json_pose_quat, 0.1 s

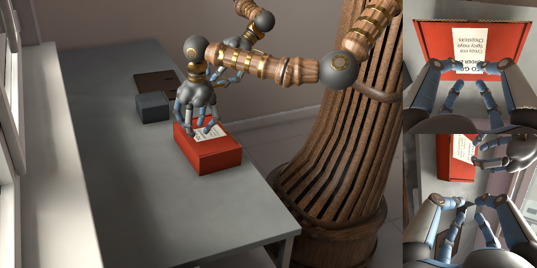R 570 -94 985, 79 16 -59, 55 -61 57, 40, tips 0 -30 179, 29 0 179, 0 30 179, -30 0 179. L 720 74 902, 2 0 -100, -71 70 -1, 50, tips 0 35 179, 35 0 179, 0 -35 179, -35 0 179. Base. Camera 1188 1171 1675, -34 -76 -56, -91 41 0
{"right": {"position": [0.570, -0.094, 0.985], "rotation": [0.130, 0.786, 0.421, 0.434], "gripper": 0.040, "thumb": [0.000, -0.030, 0.179], "index": [0.029, 0.000, 0.179], "middle": [0.000, 0.030, 0.179], "ring": [-0.030, 0.000, 0.179]}, "left": {"position": [0.720, 0.074, 0.902], "rotation": [0.007, -0.387, 0.922, -0.004], "gripper": 0.050, "thumb": [0.000, 0.035, 0.179], "index": [0.035, 0.000, 0.179], "middle": [0.000, -0.035, 0.179], "ring": [-0.035, 0.000, 0.179]}, "base": [0.000, 0.000, 0.000]}

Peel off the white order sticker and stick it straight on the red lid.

{"right": {"position": [0.569, -0.094, 0.985], "thumb": [0.000, -0.029, 0.179], "middle": [0.001, 0.030, 0.179], "ring": [-0.029, 0.000, 0.179]}, "left": {"position": [0.718, 0.074, 0.902], "rotation": [0.007, -0.387, 0.922, -0.005], "gripper": 0.049, "thumb": [0.000, 0.033, 0.179], "index": [0.033, 0.000, 0.179], "middle": [0.000, -0.034, 0.179], "ring": [-0.033, 0.000, 0.179]}}
